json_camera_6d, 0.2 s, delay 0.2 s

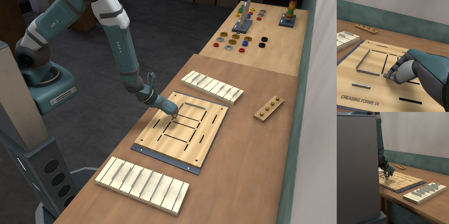R 24 8 1084, 29 38 88, 79 43 -44, 0, tips 15 40 123, 17 51 125, 7 45 62. Base. Camera 769, 0 -75 -66
{"arm": {"position": [0.024, 0.008, 1.084], "rotation": [0.545, -0.819, 0.180, 0.788, 0.427, -0.443], "gripper": 0.000, "thumb": [0.015, 0.040, 0.123], "index": [0.017, 0.051, 0.125], "middle": [0.007, 0.045, 0.062]}, "base": [0.000, 0.000, 0.000]}

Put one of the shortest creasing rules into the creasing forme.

{"arm": {"position": [0.024, 0.012, 1.087], "rotation": [0.544, -0.820, 0.180, 0.789, 0.427, -0.442], "gripper": 0.000, "thumb": [0.019, 0.050, 0.120], "index": [0.018, 0.042, 0.122], "middle": [0.007, 0.045, 0.062]}, "base": [0.000, 0.000, 0.000]}
